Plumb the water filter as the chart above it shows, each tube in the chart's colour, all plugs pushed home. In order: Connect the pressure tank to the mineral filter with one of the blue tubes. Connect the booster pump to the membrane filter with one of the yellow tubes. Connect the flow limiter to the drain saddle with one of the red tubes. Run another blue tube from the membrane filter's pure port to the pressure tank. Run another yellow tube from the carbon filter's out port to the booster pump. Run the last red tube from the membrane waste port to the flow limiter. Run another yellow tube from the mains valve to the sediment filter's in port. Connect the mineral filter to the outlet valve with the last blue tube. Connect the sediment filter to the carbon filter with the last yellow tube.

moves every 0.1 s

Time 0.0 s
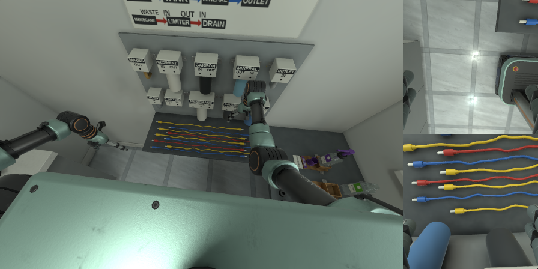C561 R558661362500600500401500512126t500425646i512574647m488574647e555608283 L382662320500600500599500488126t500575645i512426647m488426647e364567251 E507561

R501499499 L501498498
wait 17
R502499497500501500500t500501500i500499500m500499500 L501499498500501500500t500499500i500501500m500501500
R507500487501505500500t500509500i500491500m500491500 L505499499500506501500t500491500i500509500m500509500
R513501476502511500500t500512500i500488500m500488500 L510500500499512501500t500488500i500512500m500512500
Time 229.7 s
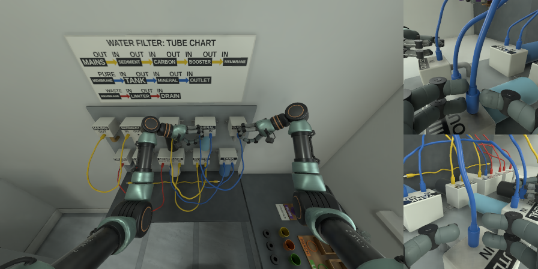C541 R547607365426566515433426493023t500480630i512519631m488520631e584608287 L500608367589543517455589509011t500518630i512491631m488489631e447616284 E500541

Li500505500
Lt500494498i500503498m500505498
Lt500485492i500510493m500512493
Lt500478485i500516488m500518489
Lt500477484i500518487m500519488
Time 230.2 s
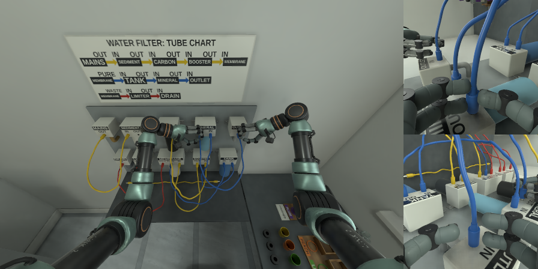C542 R547608365426566515433426493023t500480630i512519631m488520631e584608287 L500608366589543517455589509006t500514629i512493630m488490631e447616284 E500541

Lm500520487
Li500519487
Lt500477483
Lm500521486
hold
L499499501
L499498504
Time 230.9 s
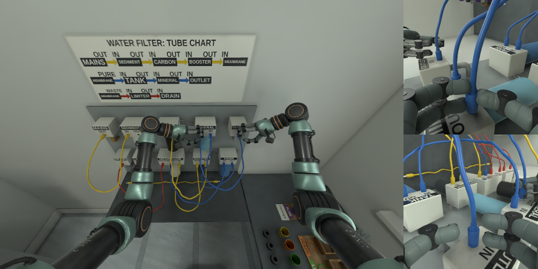C541 R547607365426566515433426493023t500480630i512519631m488520631e585608287 L500608367589543517455589509006t500514630i512493631m488490631e447616284 E500541

L499498508
L499498512
L499498514
L499499515
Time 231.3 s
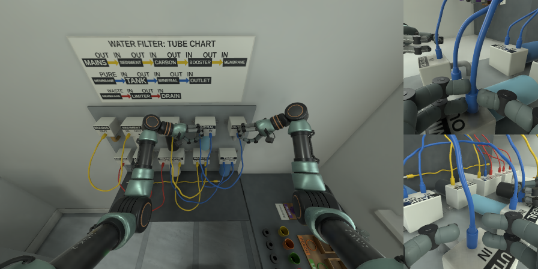C541 R547607366426566515433426493023t500480630i512519631m488520631e584608289 L500608370589543516455589509006t500514630i512492631m488490631e447614288 E500541

L499499513
hold
hold
hold
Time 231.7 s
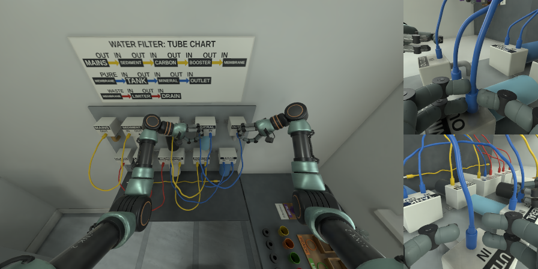C541 R547607366426566515433426493023t500480630i512519631m488520631e584608290 L500608371589543516455589509006t500514630i512492631m488490631e446614289 E500541

L499499507
L499499503
L499499501
L499499499m500521486
